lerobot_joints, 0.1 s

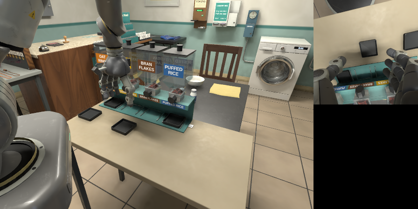R joints -13 30 47 116 -45 55 -49, 353 374 180, 0 0 -100, -39 92 0, 104, tips 0 -65 176, 30 62 178, 0 63 178, -30 62 178. Torso joints 756. Base. Camera 224 -300 512, 35 80 -48, 91 -40 0
{"j1.pos": -12.6, "j2.pos": 30.5, "j3.pos": 47.3, "j4.pos": 115.9, "j5.pos": -45.5, "j6.pos": 54.6, "j7.pos": -49.4, "grip.pos": 68, "thumb_x.pos": 0.0, "thumb_y.pos": -64.6, "thumb_z.pos": 175.7, "index_x.pos": 30.3, "index_y.pos": 62.0, "index_z.pos": 178.1, "middle_x.pos": 0.0, "middle_y.pos": 62.5, "middle_z.pos": 178.1, "ring_x.pos": -30.3, "ring_y.pos": 62.2, "ring_z.pos": 177.9, "t1.pos": 756.4, "forward.pos": 0.0, "left.pos": 0.0, "turn_left.pos": 0.0}

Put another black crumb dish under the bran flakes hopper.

{"j1.pos": -16.1, "j2.pos": 35.4, "j3.pos": 44.4, "j4.pos": 116.7, "j5.pos": -49.6, "j6.pos": 49.6, "j7.pos": -48.3, "grip.pos": 69, "thumb_x.pos": 0.0, "thumb_y.pos": -64.9, "thumb_z.pos": 175.6, "index_x.pos": 30.3, "index_y.pos": 62.4, "index_z.pos": 178.0, "middle_x.pos": 0.0, "middle_y.pos": 62.8, "middle_z.pos": 177.9, "ring_x.pos": -30.3, "ring_y.pos": 62.5, "ring_z.pos": 177.9, "t1.pos": 756.4, "forward.pos": 0.0, "left.pos": 0.0, "turn_left.pos": 0.0}
